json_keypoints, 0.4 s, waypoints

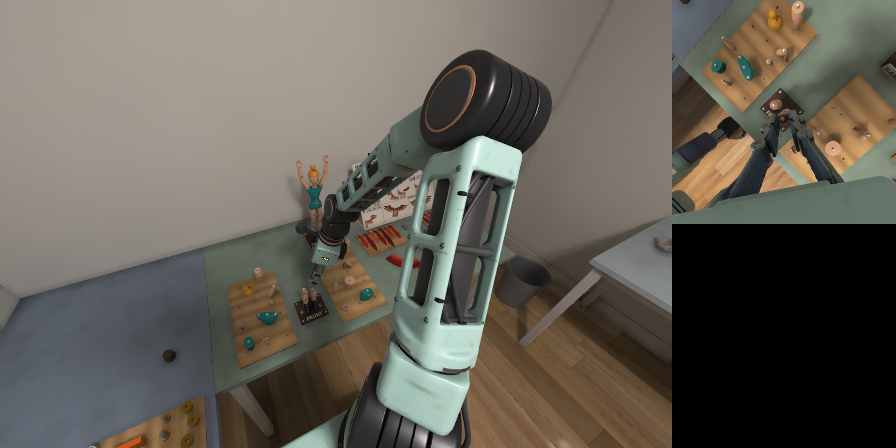R 452 -37 156, 14 24 -96, 87 -50 0, 19. Base. Camera -3 100 767, 70 -32 -64, -41 -91 0
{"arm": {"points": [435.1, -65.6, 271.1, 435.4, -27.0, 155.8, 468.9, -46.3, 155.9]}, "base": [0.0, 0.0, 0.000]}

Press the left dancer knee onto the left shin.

{"arm": {"points": [436.4, -65.1, 255.6, 444.2, -32.1, 140.0, 461.8, -42.1, 140.1]}}
